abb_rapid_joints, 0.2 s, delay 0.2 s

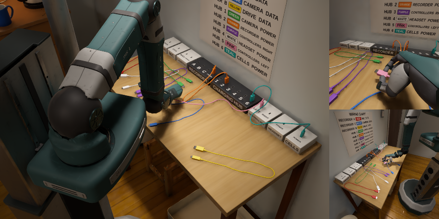R joints -86 67 116 -62 47, 65 538 28, -41 50 -77, 65 75 14, 5, tips 18 33 106, 18 61 107, 6 45 62. Torso joints 699. Base. Camera 442 -404 897, -29 67 -68, 94 35 -5
MoveAbsJ [-85.7,67.2,116.1,-61.6,47.4], vmax, fine, tool0;
g_MoveTo 4.7;
Set_thumb [17.8,33.2,106.3];
Set_index [18.0,61.1,107.1];
Set_middle [6.1,44.6,62.4];
Set_torso [698.6];
Set_base [0.0,0.0,0.0];

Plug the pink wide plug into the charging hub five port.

MoveAbsJ [-85.2,61.4,117.9,-54.8,30.7], vmax, fine, tool0;
g_MoveTo 0.0;
Set_thumb [18.2,37.4,104.8];
Set_index [18.4,57.9,105.8];
Set_middle [6.2,43.9,62.8];
